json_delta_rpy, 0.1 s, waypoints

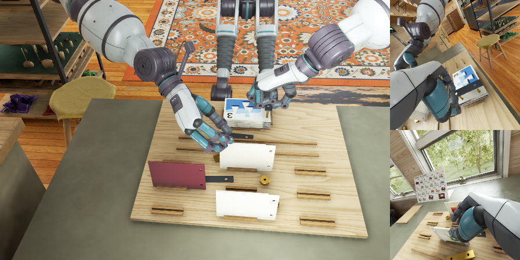R 808 -57 143, 0 77 -64, 100 -1 0, 17, tips 21 39 153, 30 77 155, 6 77 155. L 638 59 86, -1 -6 -100, -9 99 -6, 6, tips 24 -39 133, 27 -74 135, 9 -55 79. Base. Camera 1431 -30 772, -71 -11 -70, -11 99 -5

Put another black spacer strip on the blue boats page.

{"right": {"position": {"x": 0.3, "y": -0.1, "z": -0.2}, "rotation": {"roll": -0.1, "pitch": 0.3, "yaw": 0.2}, "thumb": {"thumb_x": 0.1, "thumb_y": -0.4, "thumb_z": 0.0}, "index": {"index_x": 0.0, "index_y": 0.8, "index_z": -0.7}, "middle": {"middle_x": 0.0, "middle_y": 0.8, "middle_z": 0.1}}, "left": {"position": {"x": -0.2, "y": -0.8, "z": -11.2}, "grip": 0.00, "thumb": {"thumb_x": 1.0, "thumb_y": -7.1, "thumb_z": -3.4}, "index": {"index_x": 1.0, "index_y": 6.9, "index_z": -3.7}, "middle": {"middle_x": 0.0, "middle_y": -0.1, "middle_z": 0.0}}, "base": {"forward": 0.9, "left": 0.1, "turn_left": 0.0}}
